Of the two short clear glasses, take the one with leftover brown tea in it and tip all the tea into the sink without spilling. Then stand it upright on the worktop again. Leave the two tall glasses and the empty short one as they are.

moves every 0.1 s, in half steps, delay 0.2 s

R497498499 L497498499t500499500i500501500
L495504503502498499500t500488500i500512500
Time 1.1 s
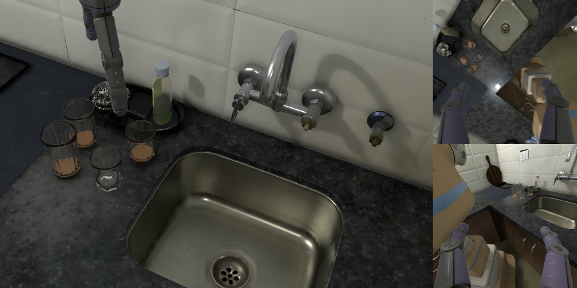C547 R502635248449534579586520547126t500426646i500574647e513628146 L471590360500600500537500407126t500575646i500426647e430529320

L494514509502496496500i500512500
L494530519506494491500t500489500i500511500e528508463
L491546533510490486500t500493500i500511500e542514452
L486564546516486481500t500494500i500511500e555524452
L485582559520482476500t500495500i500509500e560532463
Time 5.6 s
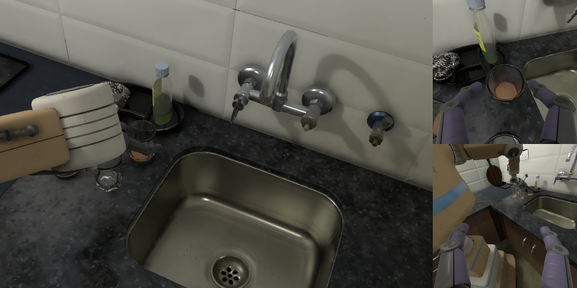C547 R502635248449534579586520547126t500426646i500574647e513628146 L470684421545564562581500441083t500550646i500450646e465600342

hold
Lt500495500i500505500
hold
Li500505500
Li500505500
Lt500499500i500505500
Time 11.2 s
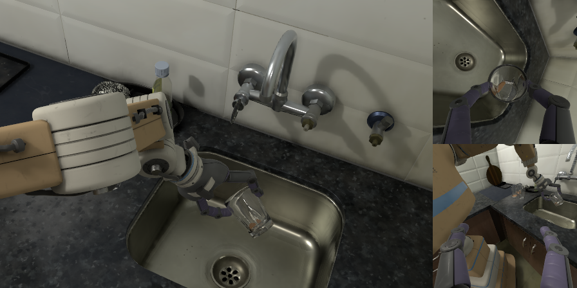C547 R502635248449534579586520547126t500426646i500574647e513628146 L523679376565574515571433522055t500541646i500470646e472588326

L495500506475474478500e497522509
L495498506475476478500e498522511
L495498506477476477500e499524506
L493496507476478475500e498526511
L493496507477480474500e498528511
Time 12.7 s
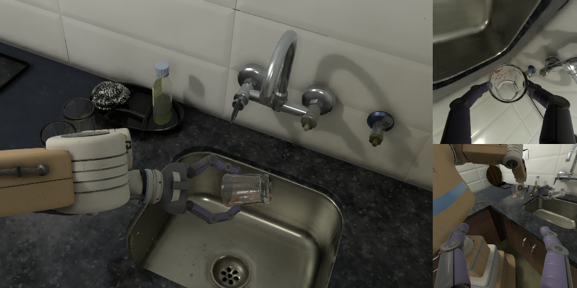C547 R502635248449534579586520547126t500426646i500574647e513628146 L519677381595525520494453588055t500541646i500470646e467612336

L497494499497500492500
hold
hold
L496496498
hold
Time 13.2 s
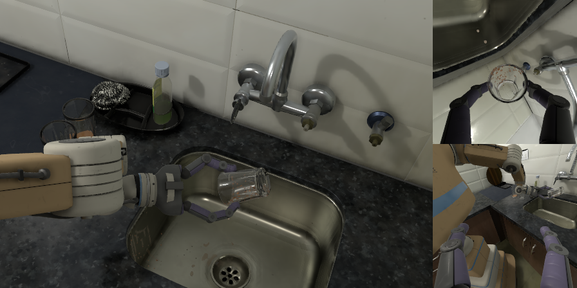C547 R502635248449534579586520547126t500426646i500574647e513628146 L518676382596518520489457590055t500541646i500470646e465615337

hold
hold
L499496498505500507500
L502498496513502515500
L507498493522508528500
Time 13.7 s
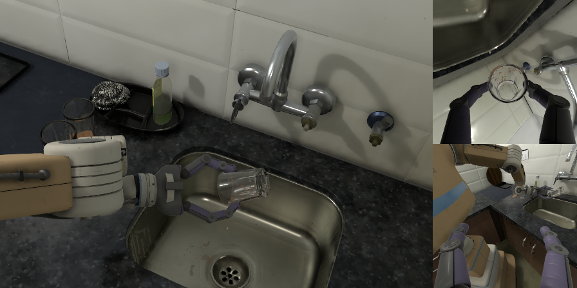C547 R502635248449534579586520547126t500426646i500574647e513628146 L518676381596518520490457590055t500541646i500470646e466614336

L510500490531512542500
L512500489540518550500
L514502488544526557500
L510500490548532555500
L506498491549536549500
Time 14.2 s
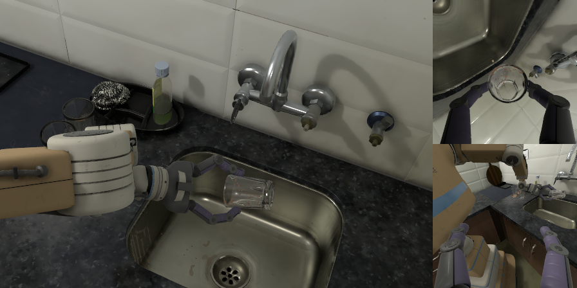C547 R502635248449534579586520547126t500426646i500574647e513628146 L521678380589541518512438578055t500541646i500469646e470605330

L499496491551540542500
L493492490553546534500
L489490491555550527500e504510471
L486490490556552525500e500492486
L484488494555554523500e502474499
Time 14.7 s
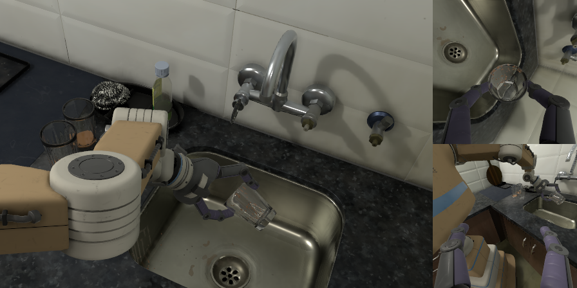C547 R502635248449534579586520547126t500426646i500574647e513628146 L522679377572568516561428532055t500541646i500469646e474603317

L478486500554554521500e502470506
L472482512555554520500e502480506
L464474522559552518500e502484503
L455472533559548515500e502500503
L446468545561544514500e499514506
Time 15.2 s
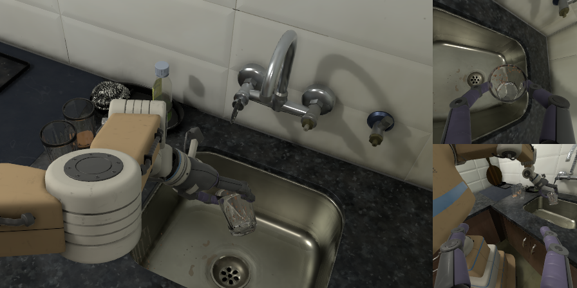C547 R502635248449534579586520547126t500426646i500574647e513628146 L517676377565573519574444463055t500541646i500469646e474598315

L437472553553532514500e498518511
L430476561544518511500
L423486568532500507500
L419492573521486505500
L416496575515478504500
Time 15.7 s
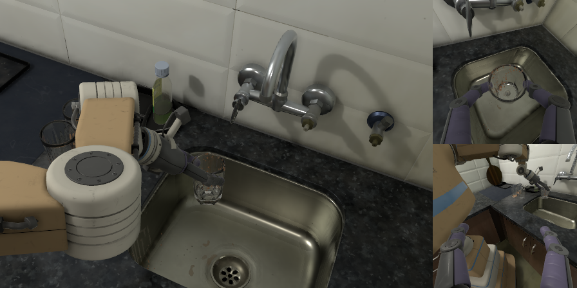C547 R502635248449534579586520547126t500426646i500574647e513628146 L501669391564568536560484422055t500541646i500470646e474602319

L414498579512476504500
L414504576511476505500e490510538
L420512570509476506500
L435522557508480504500
L449534542506486501500
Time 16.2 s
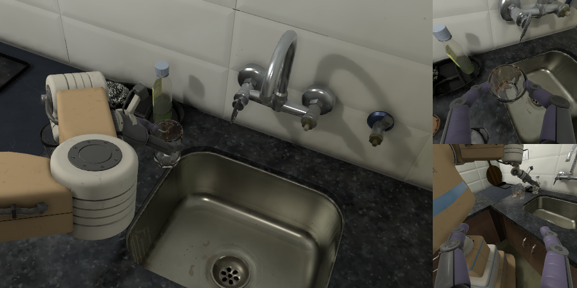C547 R502635248449534579586520547126t500426646i500574647e513628146 L482670410554566553573495432055t500541646i500470646e471605326

L468542527503492501500
L480544514503494501500e492530503
L491534504
L497528499
L499518498
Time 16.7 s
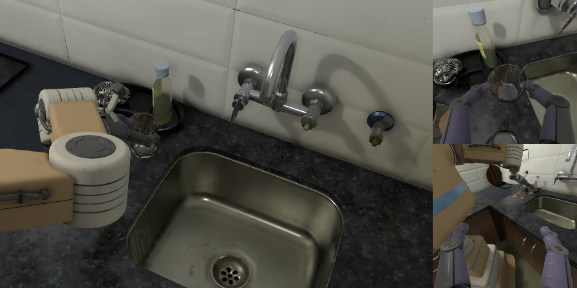C547 R502635248449534579586520547126t500426646i500574647e513628146 L470681421545564562581500441055t500541646i500470646e468613332

L498512497
L498504497
L499502498
hold
hold
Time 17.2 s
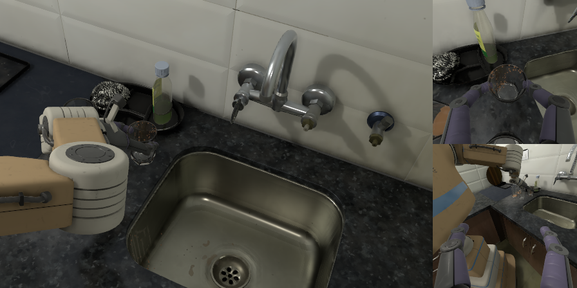C547 R502635248449534579586520547126t500426646i500574647e513628146 L470685421545564562581500441055t500541646i500470646e468614332

hold
Lt500488499i500518496
Lt500501500i500501500
Lt500502500i500498500
Lt500504500i500496500
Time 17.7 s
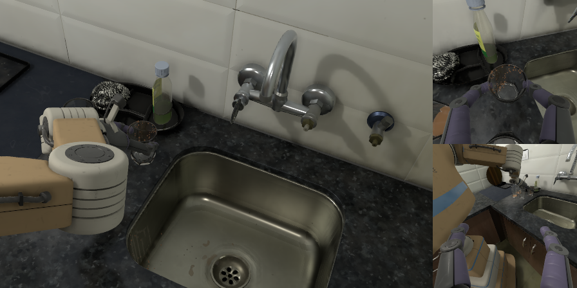C547 R502635248449534579586520547126t500426646i500574647e513628146 L470685421545564562581500441055t500541646i500469646e468614332

Lt500510500i500485500
Lt500511500i500482500
Lt500504500i500487500
Lt500498500i500495500
L498494497t500496500
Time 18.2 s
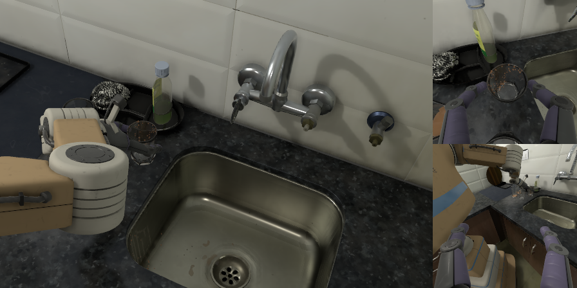C547 R502635248449534579586520547126t500426646i500574647e513628146 L470685421545564562581500441078t500551646i500457647e468614332

L495490493
L489480488
L484470480
L476456473
L473442465498500501500e507492483
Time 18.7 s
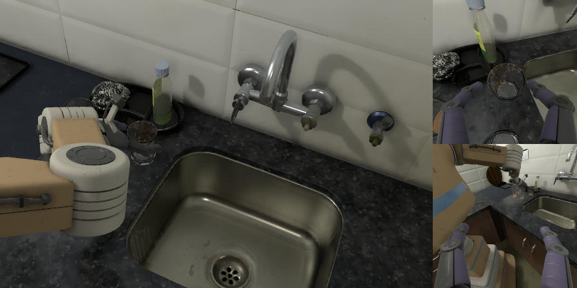C547 R502635248449534579586520547126t500426646i500574647e513628146 L469683419545564562581500441081t500549646i500452647e469614330

L475428464500498500500e510482486
L484418467502496499500e511470488
L495416475503492498500e511456485
L502416482502490496500e515450480
L504430488502490496500e511456478
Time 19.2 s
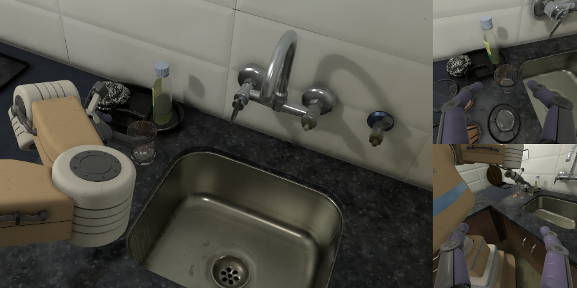C547 R502635248449534579586520547126t500426646i500574647e513628146 L464666411544563564582501443080t500549646i500452647e471608325

L504446492503494498500
L501470497502496499500
hold
hold
hold
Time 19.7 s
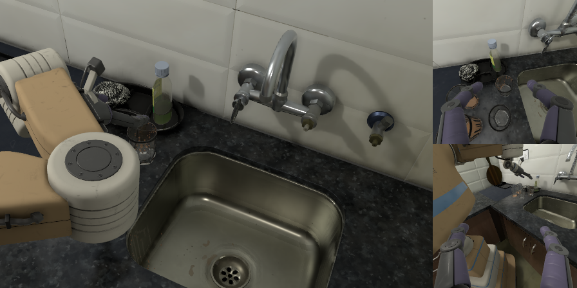C547 R502635248449534579586520547126t500426646i500574647e513628146 L465652408541561568586500449080t500549646i500452647e473600322

hold
hold
hold
hold
hold
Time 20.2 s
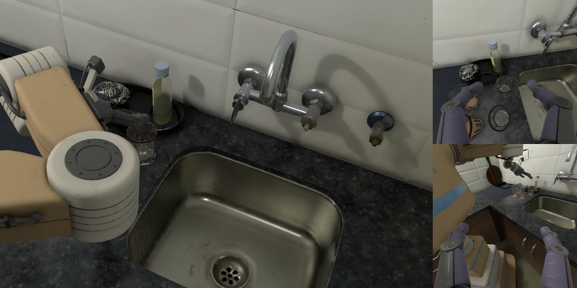C547 R502635248449534579586520547126t500426646i500574647e513628146 L465653409541561568586500449080t500549646i500452647e473600322

hold
hold
hold
hold
hold
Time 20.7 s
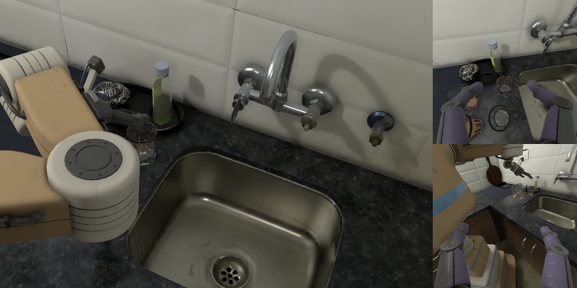C547 R502635248449534579586520547126t500426646i500574647e513628146 L465653409540561568586500449080t500549646i500452647e473600322

hold
hold
hold
hold
hold
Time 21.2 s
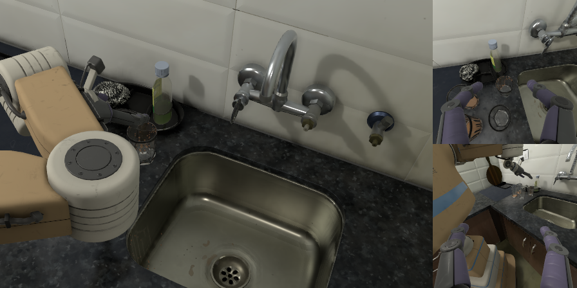C547 R502635248449534579586520547126t500426646i500574647e513628146 L465653409540561568586500449080t500549646i500452647e473600322

done
